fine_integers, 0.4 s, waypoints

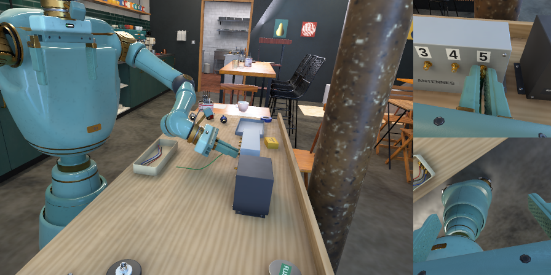R 384 -223 1161, 0 0 -100, 0 -100 0, 110. L 658 126 923, 86 36 -37, 32 -93 -18, 7. Base. Camera 947 -591 1255, -45 82 -35, 87 50 5
38426,-22347,116138,-31412,3,-52,11000,65770,12573,92257,-23448,-2425,-15306,748,0,0,0

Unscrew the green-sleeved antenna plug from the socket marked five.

38503,-22359,116118,-31420,5,-37,11000,65785,12746,92079,-26625,-12005,-20453,482,11,-9,-4
